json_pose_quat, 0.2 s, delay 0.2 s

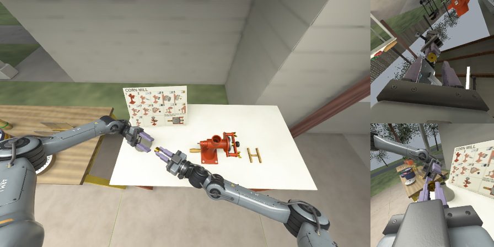R 392 175 262, 33 94 -4, 93 -34 -13, 17. L 416 242 256, -33 -94 8, 69 -18 71, 51. Base. Camera 227 15 830, 52 12 -85, 22 -98 0
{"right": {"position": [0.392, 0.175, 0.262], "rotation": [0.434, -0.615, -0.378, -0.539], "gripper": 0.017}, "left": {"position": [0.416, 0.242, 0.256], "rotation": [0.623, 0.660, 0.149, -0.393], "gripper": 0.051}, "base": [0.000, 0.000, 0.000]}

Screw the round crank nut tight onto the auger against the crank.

{"right": {"gripper": 0.000}, "left": {"position": [0.404, 0.211, 0.259], "rotation": [0.623, 0.660, 0.150, -0.392]}}
